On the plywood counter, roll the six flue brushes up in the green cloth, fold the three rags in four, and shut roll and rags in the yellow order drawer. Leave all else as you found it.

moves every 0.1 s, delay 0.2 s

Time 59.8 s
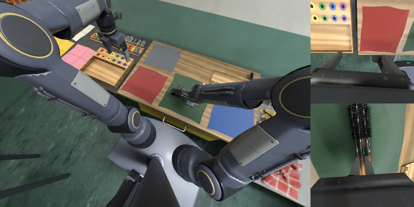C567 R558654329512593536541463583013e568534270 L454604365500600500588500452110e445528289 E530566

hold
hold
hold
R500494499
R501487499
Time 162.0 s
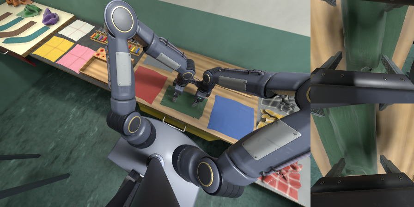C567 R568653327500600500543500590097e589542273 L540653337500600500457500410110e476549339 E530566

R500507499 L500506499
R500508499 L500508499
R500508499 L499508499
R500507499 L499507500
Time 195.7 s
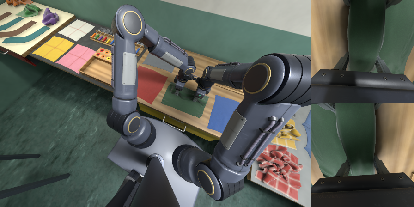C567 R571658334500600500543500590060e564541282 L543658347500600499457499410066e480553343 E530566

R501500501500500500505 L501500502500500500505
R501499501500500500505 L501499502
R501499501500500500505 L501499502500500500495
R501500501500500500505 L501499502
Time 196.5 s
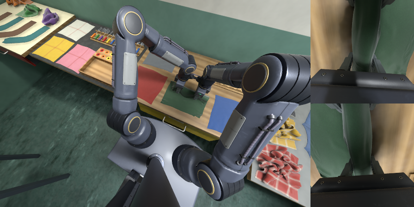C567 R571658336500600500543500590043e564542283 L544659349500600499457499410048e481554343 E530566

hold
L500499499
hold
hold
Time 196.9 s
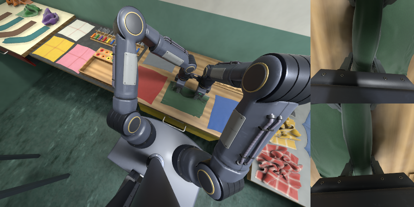C567 R572658337500600500543500590043e564542283 L544659350500600499457499410048e481554344 E530566

hold
L500500499500500500497
hold
hold
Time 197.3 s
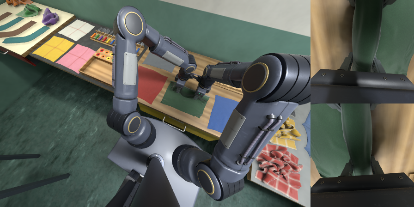C567 R572658336500600500543500590043e564542283 L544659350500600499457499410048e481554344 E530566

hold
hold
L500499499500500500497
hold
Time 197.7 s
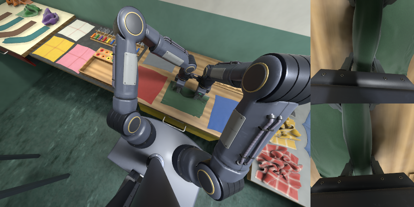C567 R572658336500600500543500590043e564542283 L544659350500600499457499410045e481554344 E530566

L500499499500500500497
hold
L500500499500500500497
hold
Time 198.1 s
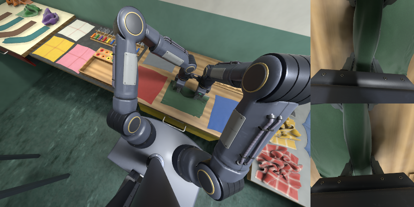C567 R572658336500600500543500590043e564542283 L544659350500600499457499410039e481554344 E530566

L499500499500500500497
hold
L500500499500500500497
hold
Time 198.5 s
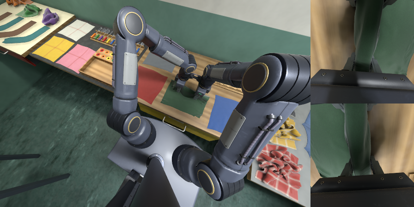C567 R572658337500600500543500590043e564542283 L544659350500600499457499410035e481554344 E530566

hold
hold
hold
hold
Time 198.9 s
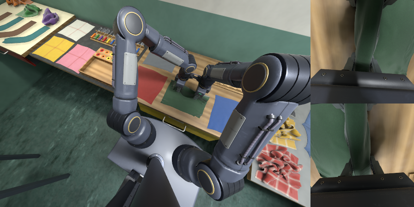C567 R572658337500600500543500590043e564542283 L544659350500600499457499410035e481554344 E530566

hold
hold
hold
hold
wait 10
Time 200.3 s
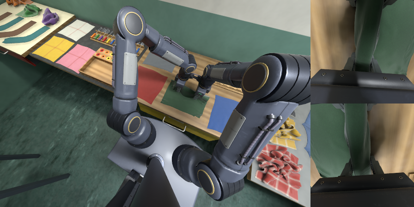C567 R572658337500600500543500590043e564542283 L544659350500600499457499410035e481554344 E530566

hold
hold
R500500499500500500517
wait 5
L499500500501500500500
R499499498 L499500500504500499500
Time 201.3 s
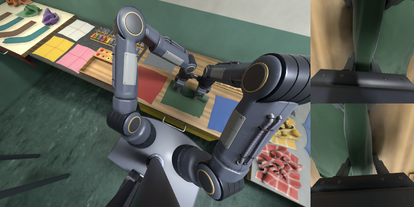C567 R572658336500600500543500590060e564542283 L544659350500600499457499410034e481554344 E530566

R499499497 L499501500507500498500
R498499496 L499501499509500497500
R498499496 L499500499509500496500
R498499496 L499500499509500495500
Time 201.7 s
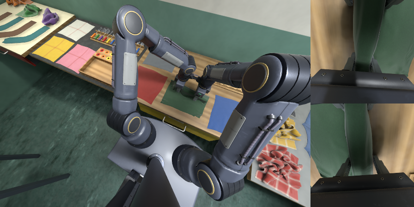C567 R571658336500600500543500590060e564542283 L544659350502600505457506410034e481551341 E530566

R498500496 L499500499510500495500
R498500496 L499500499511500495500
R499499496 L499500499512500495500
R499499497 L499500499513499494497
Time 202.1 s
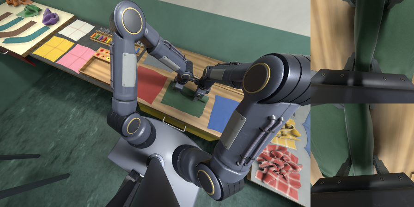C567 R571658335500600500543500590060e564541282 L544658350509598519458521412034e482546336 E530566

R499499497 L499500499513499494500
R498500496 L499500499513500494500
R498500496 L499499499513500493500
R498500496 L499499498514500493500
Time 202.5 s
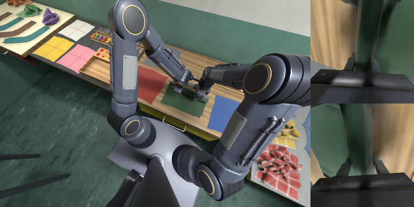C567 R570658334500600500543500590060e564541282 L544657350516592535460539417033e485542330 E530566

R498499496 L499499498514500493500
R498499495 L499500498513499493500
R498500495 L498500498513499493500
R498500495 L499500498513499493500
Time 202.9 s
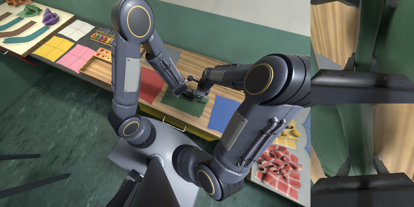C567 R569658332500600500543500590060e564540281 L544655349525582552464558427033e489541328 E530566

R498500496 L499500498513499494500
R498499496 L499500498512499494500
R499499496 L499500498511500494500
R499500497 L499500498510499494500
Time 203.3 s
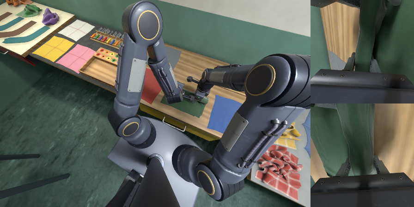C567 R569658331500600500543500590060e563540280 L543654348531568566470573439033e497545330 E530566

R498500497 L499500498509499495500
R498500497 L499501498508499495500
L499501498506499496500
R499500498 L500501499503499498500
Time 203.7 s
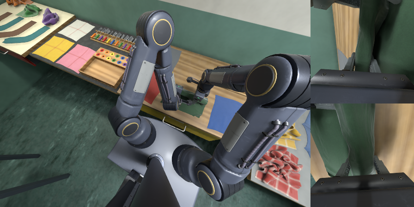C567 R568658330500600500543500590060e563539280 L543654347535556575475583450033e505551331 E530566

L500501499501500499500
hold
R500499499 L500502500
hold
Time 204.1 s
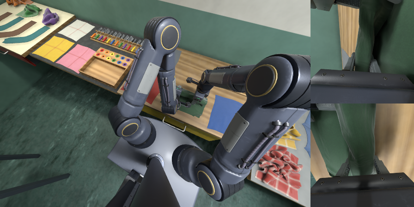C567 R568658329500600500543500590060e563539279 L543653347537551578477586454033e508552331 E530566

hold
hold
hold
R500500499500500500497
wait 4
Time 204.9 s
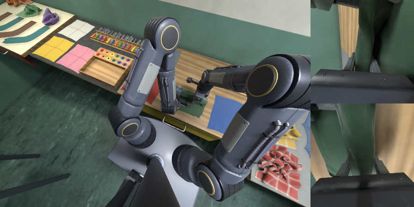C567 R568658329500600500543500590060e563539280 L543653347537551578477586454033e508553331 E530566

R499499499500500500497
hold
R500500500500500500497
R500500500
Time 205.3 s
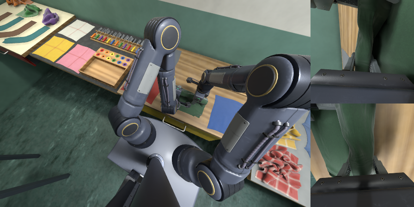C567 R568658329500600500543500590055e563539279 L543653347537551578477586454033e508553331 E530566

R500500499500500500497
R499499499
R499499499500500500497
hold
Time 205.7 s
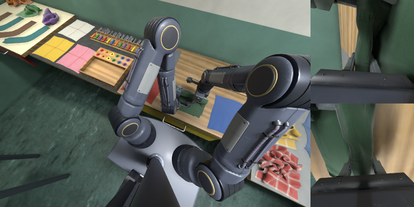C567 R568658329500600500543500590050e563539280 L543653347537551578477586454033e508553331 E530566

hold
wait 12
L500499500500499500506
L500497500
L501497501
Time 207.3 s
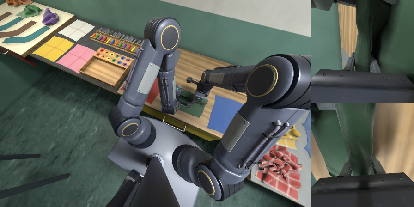C567 R568658329500600500543500590049e563539279 L543653347537551578477586454033e508552331 E530566

R500500499500500500497 L501497500500500499500
R500500499
L499499499
L496499501
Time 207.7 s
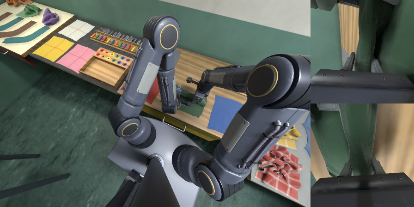C567 R568658329500600500543500590047e563539279 L543653347537551578478586454040e507552331 E530566

L492499503
R500500499500500500497 L488500505
L485500507
R500500499500500500497 L484499507
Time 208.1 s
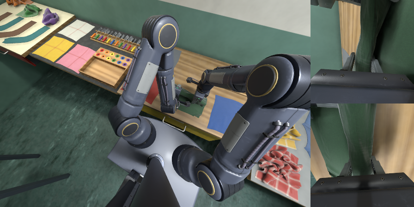C567 R568658329500600500543500590044e563539279 L541653348537551578478586454040e505551332 E530566

L484499507
R499499499500500500497 L483499507
L483499508
R500499500501500499497 L483499508
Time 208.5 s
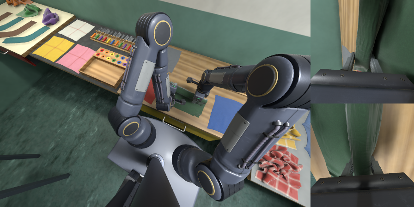C567 R568658329500600500543501590039e563539279 L534653351537551578478586454039e499551335 E530566

L483500507
R500500499500500500497 L484499507
L486499506
R500500499500500500497 L488499505
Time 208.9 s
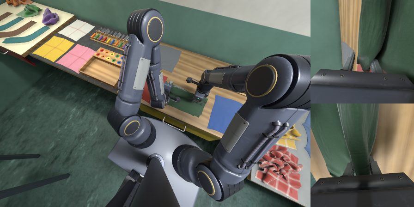C567 R568658329500600500543500590034e563539279 L527653355537551578478586454039e493550337 E530566

L491499503
hold
L499500500
hold
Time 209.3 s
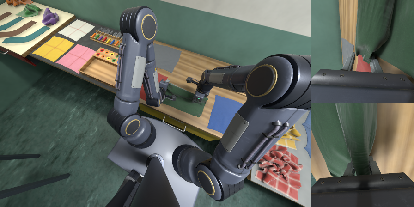C567 R568658329500600500543500590033e563539279 L523652357537551578478586454039e489550338 E530566

hold
hold
R500499500503499499497 L499498497498502502497
R500498500505499498500 L497497495496504504500
R500498500507500497500 L495495492495505506500
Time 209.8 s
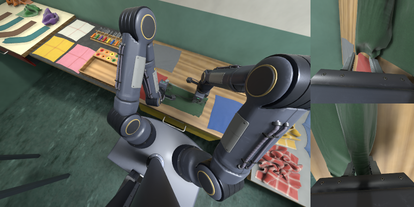C567 R568658329500600500543500590033e563539279 L523653357537551577478586454039e488549337 E530566

R500498501508500496497 L495495491494507508500
R501497501510500495500 L494495490492508509500
R501496502511500495500 L493494489491509510497
R501496501511500495497 L493495487491509511500
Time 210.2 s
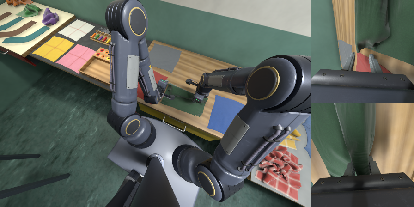C567 R568658330505599511542488590032e559537276 L521651354538561570465579449036e478540329 E530566

R501496502511500494497 L495496487490510511497
R501497501511500494497 L497498487490510511500
R501497501511500495500 L497499487490510511500
R502497501511500495497 L499501488490509511500
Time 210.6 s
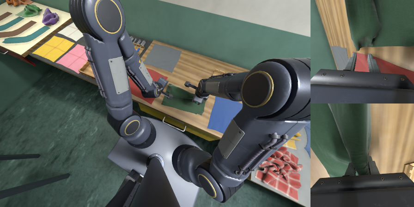C567 R569656331513596527541471586028e552535272 L518649349536575555447565445030e468532315 E530566

R502497502511500495500 L501501489490509511500
R501498501508500496500 L501502490492508509500e519492478
R501498500506501497497 L502501493495507506497e521494481
R501498500505500497500 L502501496497505505500e507499496
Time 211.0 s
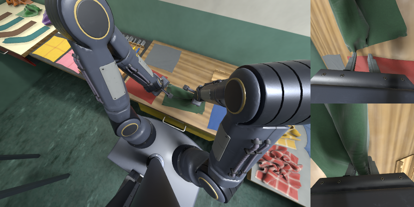C567 R569655332519589541538455581028e544535271 L518650345530587539432548445030e470528306 E530566

R500498500505500497500 L502501496497504505500e489503512
R500498501507500497500 L500502493494505507500e483506519
R500498501509500496500 L501503490492508509500
R501498500510500495497 L503504488491510510500
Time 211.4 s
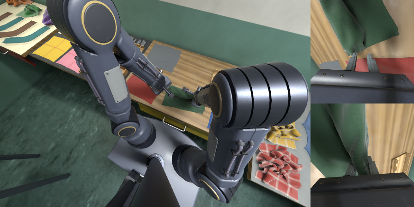C567 R570655333523585548537447577027e537537271 L519650343526591532424540448027e469529308 E530566

R501498500511500494500 L504505488490510511500
R501497501510500495497 L505505488490510511500
R501497501509500496497 L505504489490509510500
R501498500509501496500 L504503490491509509500
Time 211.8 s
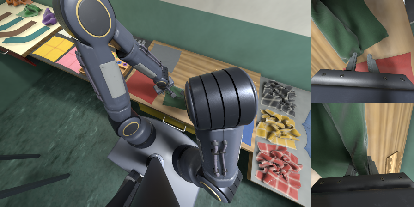C567 R570654333528575559532434568025e525542271 L521652339515597517413521455027e469532316 E530566

R500498500509500495497 L503503491493508508500
R501498500508500496500 L502502492495506506500
R501498500506500497497 L502501494496504505500
L501501496497502503500
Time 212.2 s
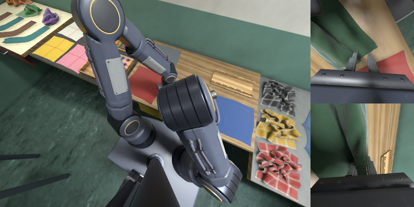C567 R570653334533565568528424559020e515549272 L522654335504600504407505464027e473535321 E530566

R500499499501500499497 L501500498499501501500
hold
hold
hold
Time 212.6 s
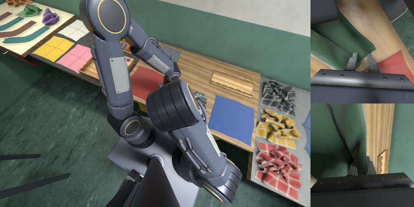C567 R570653334534562571526421556019e513551272 L523654334500600500406500467027e474535322 E530566

hold
hold
R501500498
hold
R500500498
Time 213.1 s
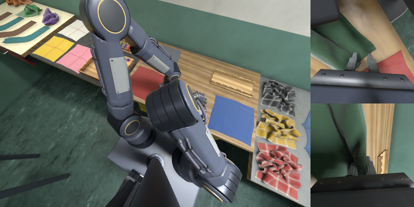C567 R570653334534562571526421556019e513551272 L523654334500600500406500467027e474535322 E530566

hold
hold
hold
L501498500500498500540
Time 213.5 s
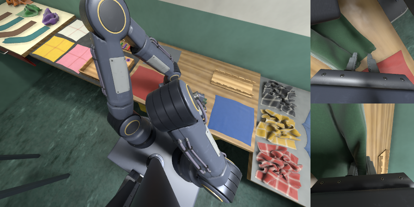C567 R570653334534562571527421556020e513551272 L523654334500600500406500467027e474535322 E530566

L503497501500496500540
L505495502500493500540
L507494502500490500540
L509492503501488500540
L510492504500486500540
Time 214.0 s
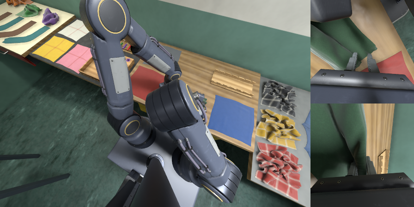C567 R570653334534562571526421556020e513551272 L524653335500600500409500460038e474535322 E530566

L512492506500484500540
L514494507500483500536
L515496508501483500500
R500501499500499500507 L515498508501484500500
